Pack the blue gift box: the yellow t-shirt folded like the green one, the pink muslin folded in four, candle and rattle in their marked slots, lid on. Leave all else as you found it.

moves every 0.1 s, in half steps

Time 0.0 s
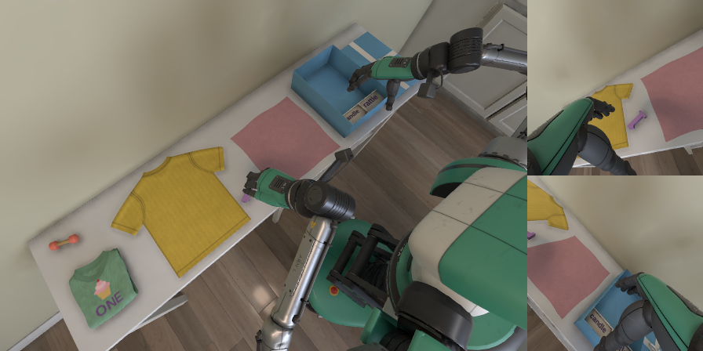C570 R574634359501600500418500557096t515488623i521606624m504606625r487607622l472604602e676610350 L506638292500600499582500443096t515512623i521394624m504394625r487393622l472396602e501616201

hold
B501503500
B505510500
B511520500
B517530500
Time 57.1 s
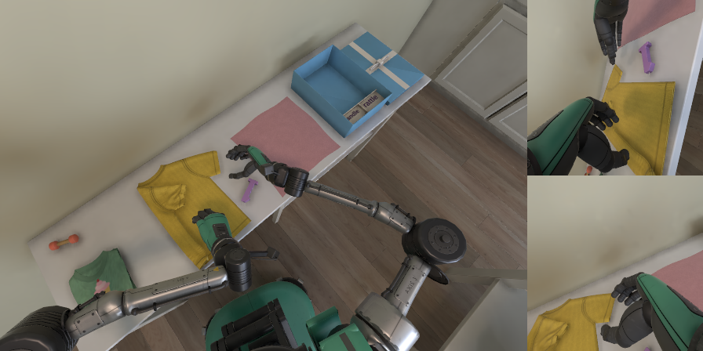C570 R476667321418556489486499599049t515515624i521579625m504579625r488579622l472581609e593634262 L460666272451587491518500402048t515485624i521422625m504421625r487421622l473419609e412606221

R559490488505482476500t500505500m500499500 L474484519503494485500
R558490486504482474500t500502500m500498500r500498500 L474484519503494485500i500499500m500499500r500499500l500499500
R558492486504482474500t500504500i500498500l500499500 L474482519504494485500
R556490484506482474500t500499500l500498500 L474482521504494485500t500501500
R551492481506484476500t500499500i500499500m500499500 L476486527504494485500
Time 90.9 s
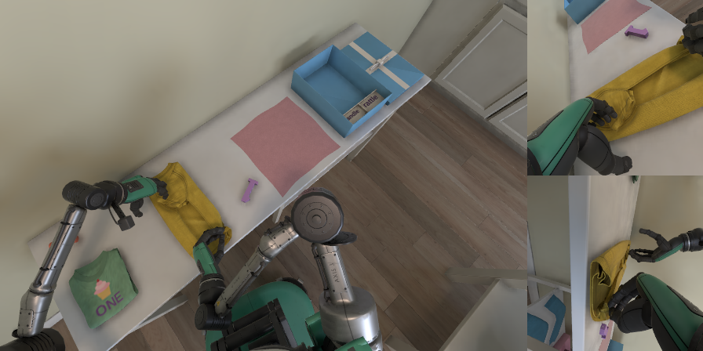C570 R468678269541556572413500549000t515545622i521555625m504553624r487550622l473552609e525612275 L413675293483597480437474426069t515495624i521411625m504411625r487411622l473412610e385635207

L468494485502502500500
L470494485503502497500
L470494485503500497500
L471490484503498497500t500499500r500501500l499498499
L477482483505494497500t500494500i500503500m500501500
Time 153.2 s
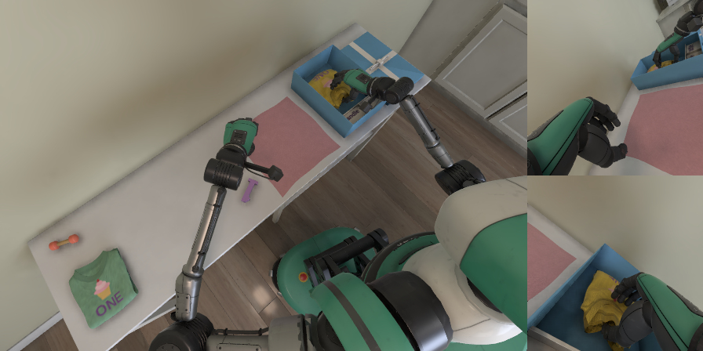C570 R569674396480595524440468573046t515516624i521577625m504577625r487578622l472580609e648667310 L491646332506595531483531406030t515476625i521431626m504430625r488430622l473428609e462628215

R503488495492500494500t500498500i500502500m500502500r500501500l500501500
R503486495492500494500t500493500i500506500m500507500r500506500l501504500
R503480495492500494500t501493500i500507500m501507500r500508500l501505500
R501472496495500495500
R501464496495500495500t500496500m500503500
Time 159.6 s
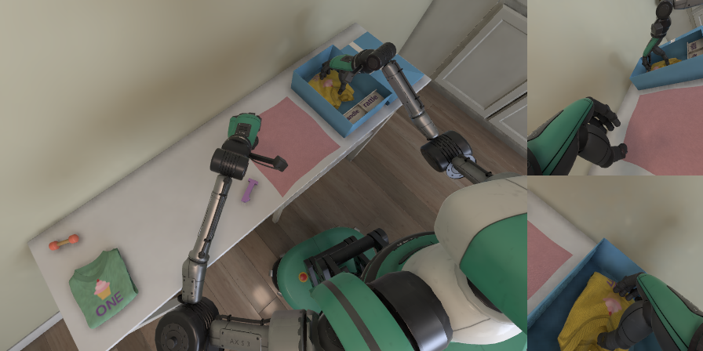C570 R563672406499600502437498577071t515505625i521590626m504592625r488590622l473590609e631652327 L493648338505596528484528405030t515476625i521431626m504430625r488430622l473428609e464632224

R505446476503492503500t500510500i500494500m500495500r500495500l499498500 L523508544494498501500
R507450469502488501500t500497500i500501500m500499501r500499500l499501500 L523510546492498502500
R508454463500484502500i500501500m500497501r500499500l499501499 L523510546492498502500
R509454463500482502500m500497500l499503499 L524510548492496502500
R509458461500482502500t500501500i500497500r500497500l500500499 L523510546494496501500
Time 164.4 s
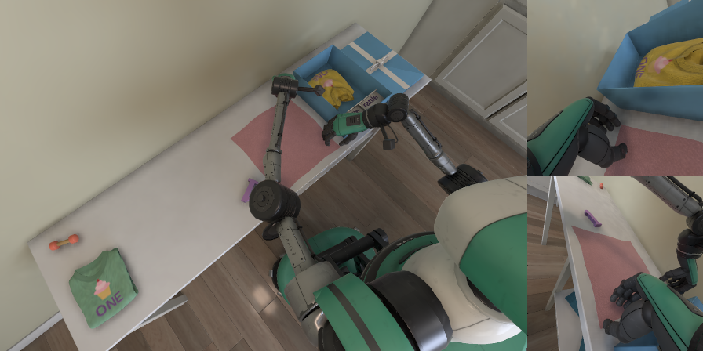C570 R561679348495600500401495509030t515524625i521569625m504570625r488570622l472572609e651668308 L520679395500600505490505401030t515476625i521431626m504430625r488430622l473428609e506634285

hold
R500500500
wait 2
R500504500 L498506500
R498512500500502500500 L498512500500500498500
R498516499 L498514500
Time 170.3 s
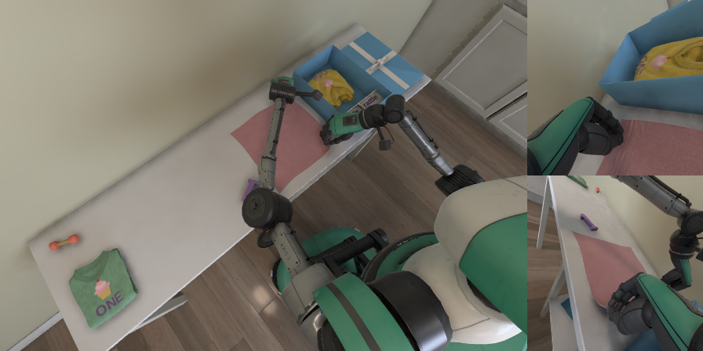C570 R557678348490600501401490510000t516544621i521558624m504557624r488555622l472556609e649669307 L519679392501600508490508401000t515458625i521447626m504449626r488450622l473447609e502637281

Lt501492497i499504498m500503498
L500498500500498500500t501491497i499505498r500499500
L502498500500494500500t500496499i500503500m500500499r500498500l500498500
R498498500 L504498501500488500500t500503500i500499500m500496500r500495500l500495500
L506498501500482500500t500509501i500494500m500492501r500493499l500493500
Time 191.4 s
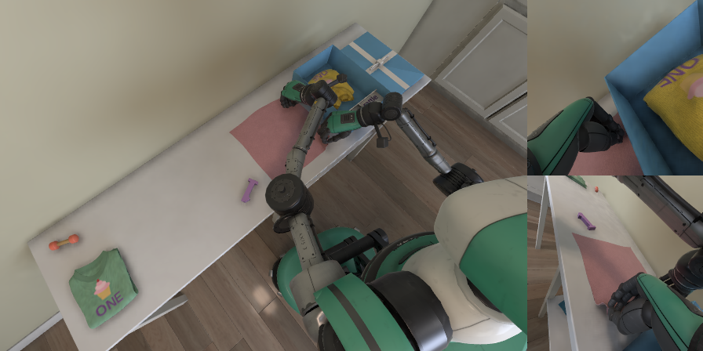C570 R556678350490600500401490510000t516544621i521557624m504556624r488554622l472556609e647669309 L526683393494599509559510420000t513458625i521451625m504452626r487453622l472451609e515634288

L494494501495506497500t502502499i500494501m500492501r500493500l501494500
L495492503t501500499i500497500m500499499r500498500l500498500e495482505
L495496503496504499500t501503499i500496500m500494500r500494500l499493500e499484504
L493498504495504497500t501500499i500497500m500499499r500498500l499497500e499484504
L495500503495504497500t501504500i500491501m500493500r500493500l499493500e501488504
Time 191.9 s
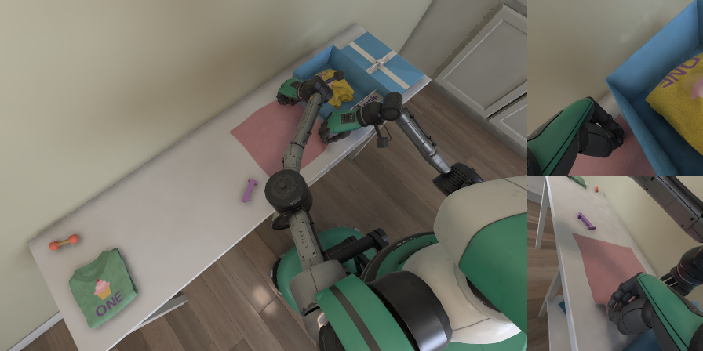C570 R556678350490600501401490510000t516544621i521557624m504556624r488554622l472556609e647669309 L525682393496600505556506417000t514461624i521450625m504446625r487446622l472444609e514630289

L493498504497504497500t501500500i500497500m500499500r500499500l500499500
L495500503497504497500t501505500i500496499m500494500r500494500l500495500
L495500503498504499500t501500500i500495500m501500500r500500499l501500500e503486503
L495500503496504499500t500505500i500491500m500495500r500495500l501495500e505482505
L493498504496504499500t500501500i500494500m500499500r500499500l500499500e505484505
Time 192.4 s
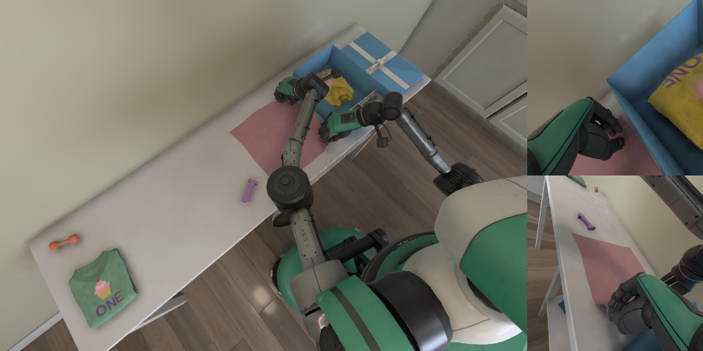C570 R556678350490600501401490510000t516544621i521557624m504556624r488554622l472556609e647668309 L523682394498600502553502416009t515465625i521442626m504441626r487440621l473438610e515627290

L495502503t500506500i500492500m500494500r500494500l500494500e505492503
L497502503500502498500t500501500i500498500m500499500r500499500l500499500e502492501
L498504500t500506500i500494500m500494500r500494500l500494500e500492502
L500504498t500510500i500490500m500490500r500490500l500491500e499494504
L500504498t500515500i500485500m500487500r500490500l500488500
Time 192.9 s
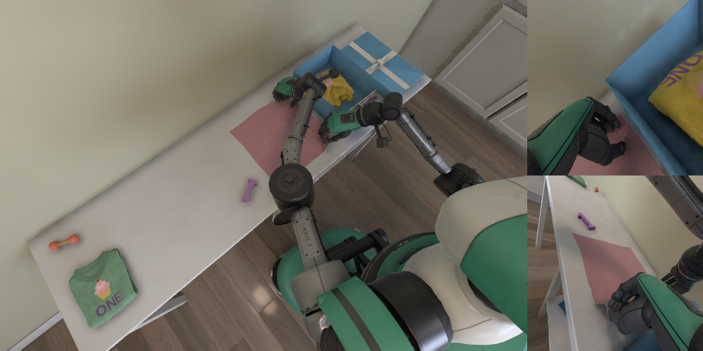C570 R556678350490600501401490510000t516544621i521557624m504556624r488554622l472556609e647668309 L523683395499600501552501415023t515472625i521434625m504433626r487433621l473431610e516625290

Lm500489500r500489500l500489500
hold
hold
hold
L506498499
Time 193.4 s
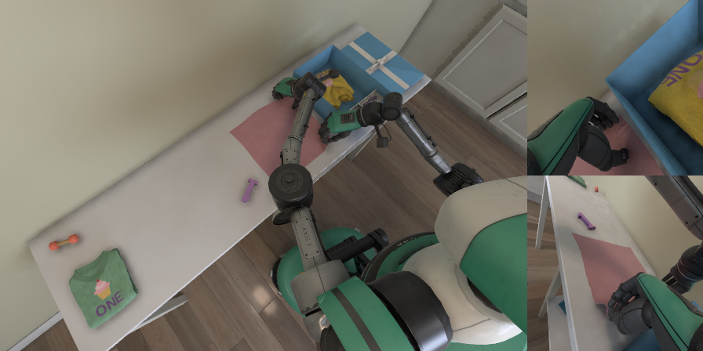C570 R556678350490600501401490510000t516544621i521557624m504556624r488554622l472556609e647668309 L523683395499600501552501415046t515483625i521423626m504423626r487422621l473421610e515625290

L510498500
L510498500
hold
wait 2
L500502500
L500506500
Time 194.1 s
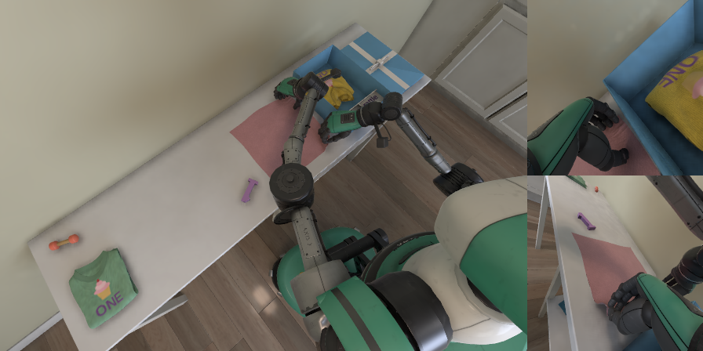C570 R556678350490600501401490510000t516544621i521557624m504556624r488554622l472556609e647668309 L524683395499600501553501415046t515484625i521423626m504423626r487422621l473421610e516625290

L500508500
L500510498
L501512498
Lt501500500
L500510500
Lt501501500
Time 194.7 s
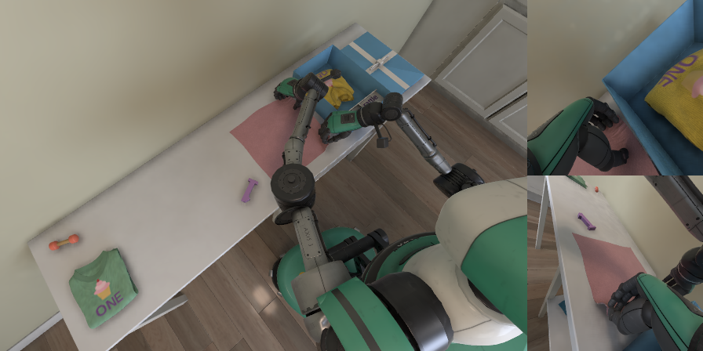C570 R556678350490600501401490510000t516544621i521557624m504556624r488554622l472556609e647668309 L524683395499600501552501415046t514483624i521423625m504423625r487422621l473421610e517625291

Lt501497500i500502500m500501500r500505500l500504500
L500510498t501491499i500504500m500502500r500506500l500506500
Lt501485498i500507499m500503499
L500510498t502484497i500507498m500504499r500503500
Lt501488498i500507499m500505500r500503500l500503500
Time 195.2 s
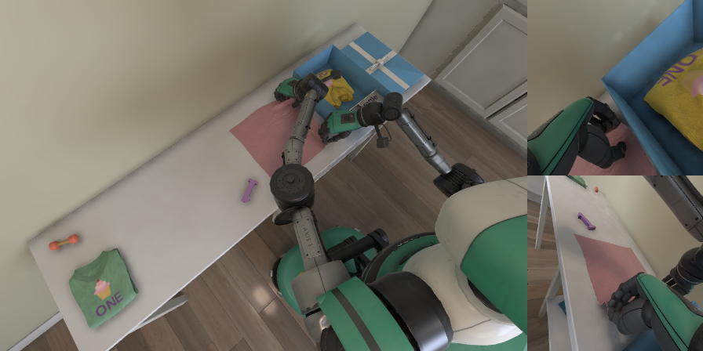C570 R556678350490600501401490510000t516544621i521557624m504557624r488554622l472556609e647669309 L524683394499600501552502415028t515471623i521430624m504426624r487429621l473426610e516626290

Rt500504499 L500510498t501495499i500503500m500503500r500503500
Lt500496499i500504500m500503500r500504500l500504500
L501510496t499511502i500496501m500499501r500497500l500497500
Rm500499500l500499500 L501510496t499508502i500496501m500498501r500499500l500500499
Ri499496499 L501510496t499508502i500497501m500500501r500498500l500498499
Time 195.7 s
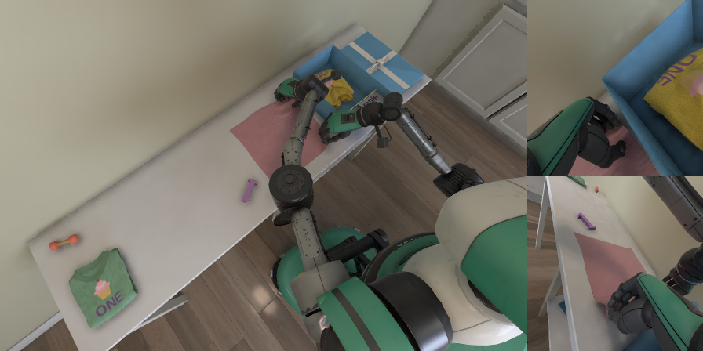C570 R556678350490600501401490510000t516545621i521557624m504556624r488554622l472556609e647668309 L524683394499600502552502415027t515471623i521431624m504429624r487429622l473428609e516626290

Rr500499500 Li500498501m500500501r500502500l500502500
L501512496t500499500i500501500r500503500l500503500
Rt501504499i500495499m500499500 Lt501492499i500504500m500502500r500503500
Lt501487497i500507498m500503499r500502500
Rl500499500 L500510498m500503500r500502500l500502500
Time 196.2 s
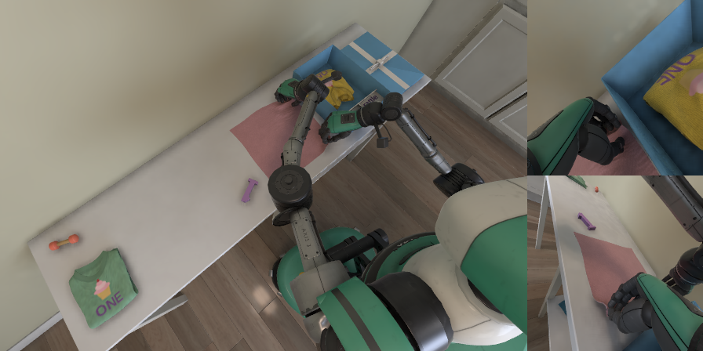C570 R556678350490600501401490510000t516544622i521556625m504555624r488553622l472556609e647669309 L525684394499600502552502415015t516463621i521435624m504431624r487433621l473431609e515626290

Rt501506498i500495498m500499499r500499500 Lt501493498i500505499m500503500r500503500l500502500
Rm500499500 L499510496l500502500
Rm500499500 Lt499513504i500496502m500500502r500499500l500499500
Lt499508503m500498502r500501500l500502500
Rl500499500 L501510498t499510503m500499502r500499500l500500501
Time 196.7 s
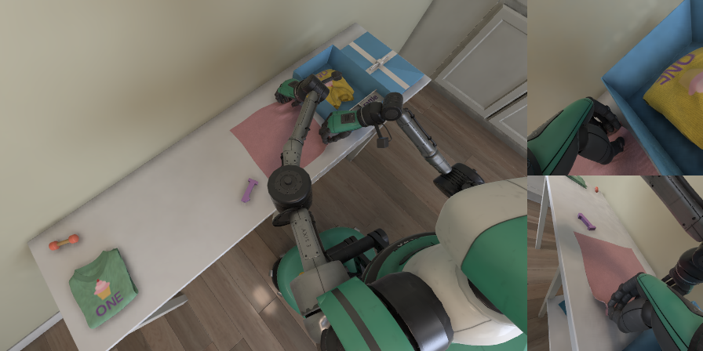C570 R556678350490600501401490510000t516545622i521557625m504554624r488552622l472555609e647668309 L525683394499600502552502415015t516465623i521436624m504434624r487435621l473433609e515626290

L501512498t499504502i500500501m500503501r500502500l500502500
Li500498501m500499501r500503500l500502500
L501512496t500496499i500502500m500501500l500503500
L501512496t501490497i500506498m500502499r500503500l500503500
Lt501488496i500507498m500503499
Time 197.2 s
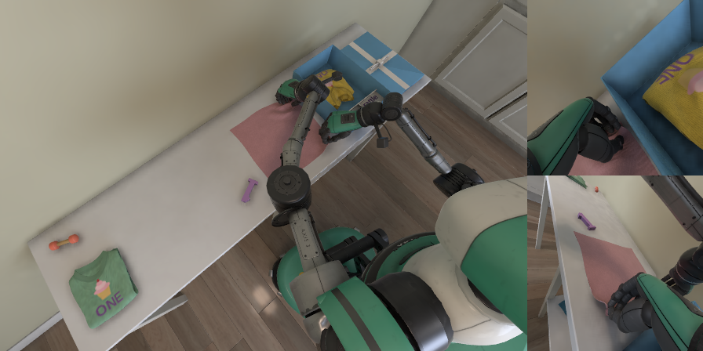C570 R556678350490600501401490510000t516545622i521557625m504554624r488552622l472554609e647669309 L525684393499600502552502415007t516460622i520440624m504437624r487439622l473437609e514626290

L501510496
hold
L501508496r500501500
L501510496m500500501l500501500
Li500503500m500501501
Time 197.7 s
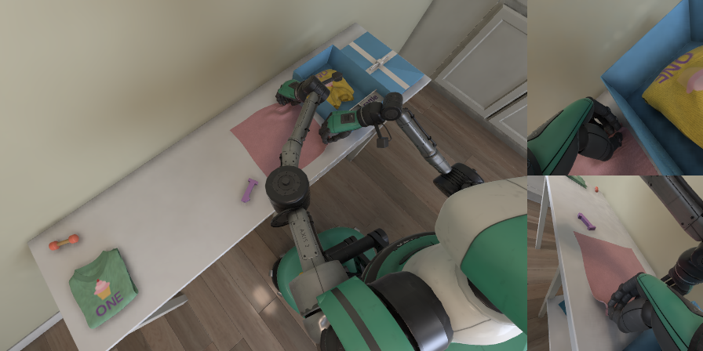C570 R556678350490600501401490510000t516545622i521557625m504554624r488552622l472554609e647668309 L525684393499600502552502415003t516457621i521441623m504438623r487440622l473438609e514626290

L501510496
L501512496498500500500t500495499r500501500l500501500
hold
Lt500494498i500504499m500501500r500501500l500501500
L500510498t500494498r500501500l500501500
Lr500501500l500501500
Lr500501500
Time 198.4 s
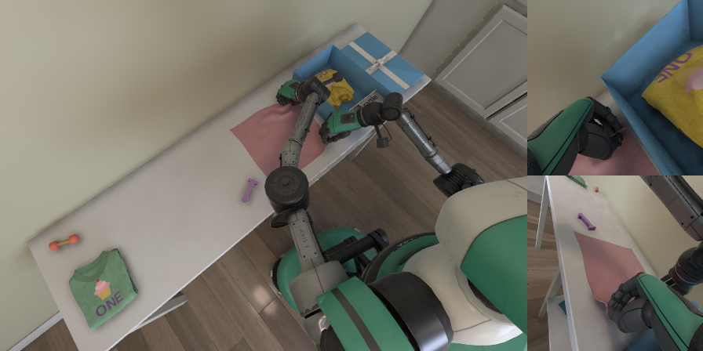C570 R556678350490600501401490510000t516545622i521557625m504554624r488552622l472554609e647669309 L525684393499600502552502415001t516457622i521441624m504440623r487442621l473440609e513627289

hold
hold
L500512498
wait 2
R498498500 L499500496500500498500
R498494500501500498500 L497488495
R496486501503500497500 L491470496501500496500t500494498m500501500l500501500
R496482499505500497500 L489452497503500495500i500505499r500501500
